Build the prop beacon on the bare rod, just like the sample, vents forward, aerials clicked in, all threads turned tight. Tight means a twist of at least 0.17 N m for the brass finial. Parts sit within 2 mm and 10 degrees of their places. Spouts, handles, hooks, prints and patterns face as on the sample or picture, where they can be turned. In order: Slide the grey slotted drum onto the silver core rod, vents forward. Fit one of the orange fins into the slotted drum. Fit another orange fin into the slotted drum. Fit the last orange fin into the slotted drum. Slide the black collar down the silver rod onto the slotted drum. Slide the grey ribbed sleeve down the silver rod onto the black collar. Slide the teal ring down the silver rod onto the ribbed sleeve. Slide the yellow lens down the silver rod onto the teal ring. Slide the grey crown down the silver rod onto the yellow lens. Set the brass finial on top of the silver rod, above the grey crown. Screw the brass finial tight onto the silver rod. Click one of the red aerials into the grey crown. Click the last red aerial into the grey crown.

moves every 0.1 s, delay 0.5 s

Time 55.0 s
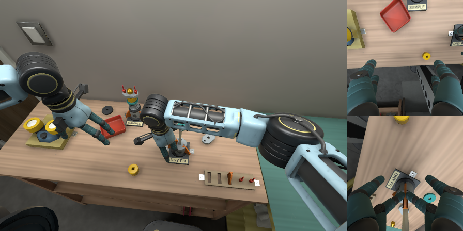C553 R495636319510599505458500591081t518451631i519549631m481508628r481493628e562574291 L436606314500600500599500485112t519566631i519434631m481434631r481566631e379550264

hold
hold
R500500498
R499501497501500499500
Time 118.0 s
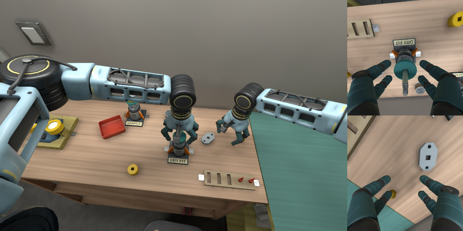C553 R559643336500600500436500577057t519463631i519537631m481536631r481463631e603562279 L506623323500600502402500518056t519536630i519464631m481464631r481536631e432553311

L437523468
L433525483498502501500
L433527493498502501500e441506459
L441529498499502501500e454505462
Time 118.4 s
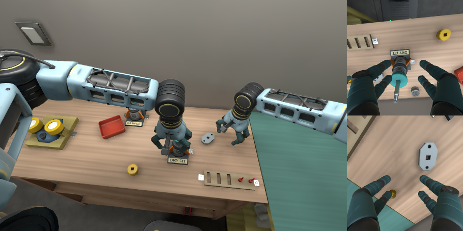C553 R559644336500600500436500577057t519463631i519537631m481536631r481463631e603562279 L496623310501600502402500520056t519536630i519464631m481464631r481536631e421552309

L454530500499502501500e469504471
L472526500
L487520500
L496513500
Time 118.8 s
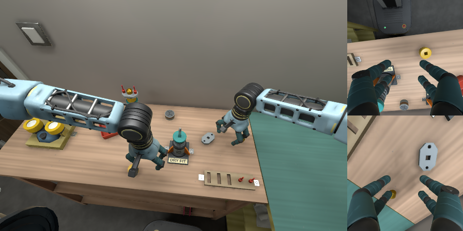C553 R559644336500600500436500577057t519463631i519537631m481536631r481463631e603562279 L475631302501600501403501523056t519536630i519464631m481464631r481536631e401555298

hold
hold
L500500499
hold
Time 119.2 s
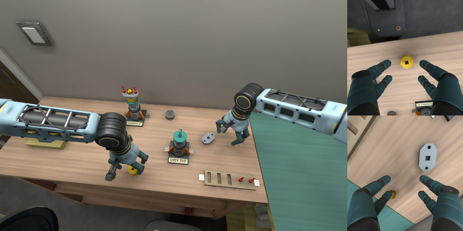C553 R559644336500600500436500577057t519463631i519537631m481536631r481463631e603562279 L463640303500600500403500524056t519536630i519464631m481464631r481536631e394556290

hold
hold
hold
hold
L501500499
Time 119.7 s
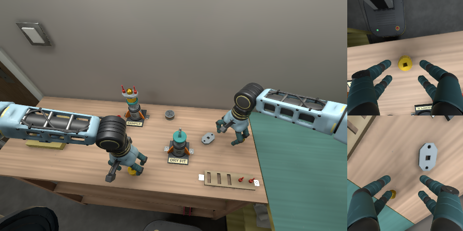C553 R559644336500600500436500577057t519463631i519537631m481536631r481463631e603562279 L463642303500600500403500524056t519536630i519464631m481464631r481536631e394557290

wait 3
L500507499t500495500i500505500m500505500r500495500
L500514499
L501522499m500505500
L501524499t500493500i500511499m500511499r500490499
L500521499t500500501i500501500m500501500r500499500
L500516499t500492499i500511498m500511498r500488498
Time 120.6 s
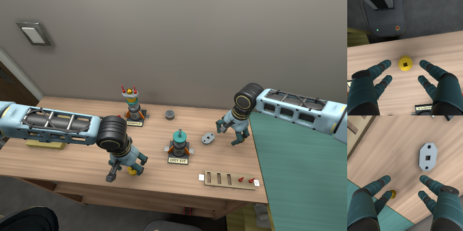C553 R559644336500600500436500577057t519463631i519537631m481536631r481463631e603562279 L463642303500600500403500524056t519536630i519464631m481464631r481536631e394557291

L500509499t500502501i500497501m500497501r500502501
L500504499t500502500
Li500494501m500494501r500506501
L500500499
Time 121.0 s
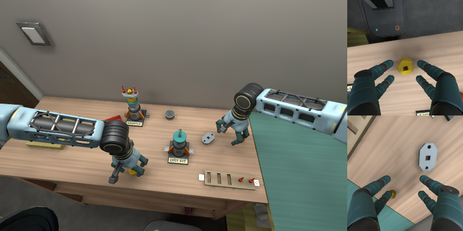C553 R559644336500600500436500577057t519463631i519537631m481536631r481463631e603562279 L463649303500600500403500524041t519529631i519472631m481472631r481529630e396561292

hold
hold
hold
Lt500488500i500512500m500512500r500488500
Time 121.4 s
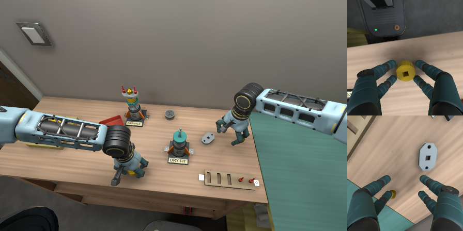C553 R559644336500600500436500577057t519463631i519537631m481536631r481463631e603562279 L463653303500600500403500524042t519530631i519472631m481472631r481528631e397562292

hold
Lt500488500i500513500m500512500r500488500
Li500506500r500494500
Lt500496499i500507498m500507498r500494498
Lt500493497i500513495m500513495r500488495
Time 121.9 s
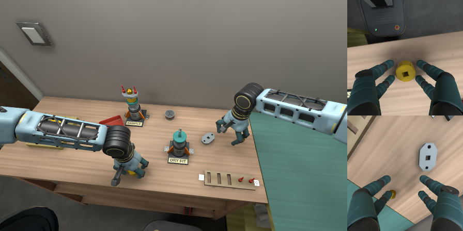C553 R559644336500600500436500577057t519463631i519537631m481536631r481463631e603562279 L463653303500600500403500524034t519524631i519475631m481475631r481525631e397562292

Lt500488495i500519491m500519491r500481492
Li500518492m500518492
L501494499r500483493
L503483500t499491496m500515494
L512468505500501500500
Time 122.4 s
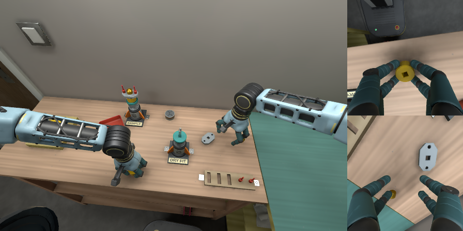C553 R559644336500600500436500577057t519463631i519537631m481536631r481463631e603562279 L463653303500600500403500524019t519517631i519482631m481482631r481518631e397562292

L525456511500503500500
L538448518500504500500e525480524
L547444522500505500500
L551442525500505500500
